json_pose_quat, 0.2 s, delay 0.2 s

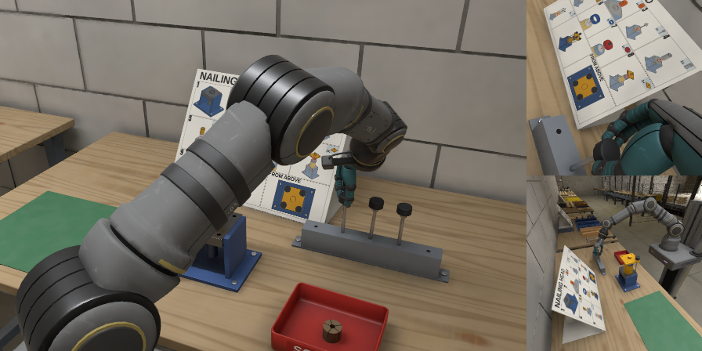R 624 -108 133, 0 1 -100, 90 44 1, 20, tips 13 22 104, 21 54 105, 6 55 105. Base. Camera -177 -264 605, 82 33 -47, 38 -92 0
{"arm": {"position": [0.624, -0.108, 0.133], "rotation": [0.000, -0.528, -0.849, -0.004], "gripper": 0.020, "thumb": [0.013, 0.022, 0.104], "index": [0.021, 0.054, 0.105], "middle": [0.006, 0.055, 0.105]}, "base": [0.000, 0.000, 0.000]}

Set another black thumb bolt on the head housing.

{"arm": {"position": [0.623, -0.105, 0.195], "rotation": [-0.001, -0.517, -0.856, 0.000], "gripper": 0.005, "thumb": [0.015, 0.041, 0.098], "index": [0.019, 0.045, 0.102], "middle": [0.005, 0.045, 0.101]}}
